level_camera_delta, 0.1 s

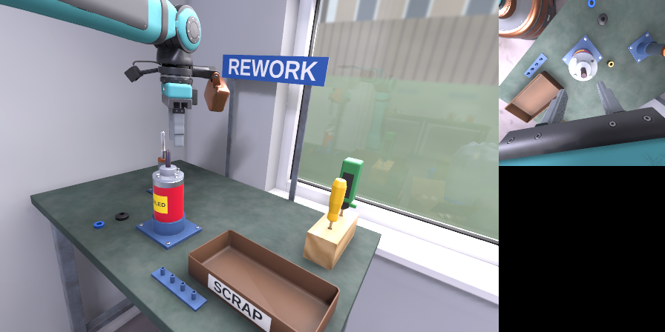R -157 140 570, 0 100 0, -42 0 91, 54. Camera 1168, 3 32 95, 100 -9 0

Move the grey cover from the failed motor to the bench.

R480535499500525500500
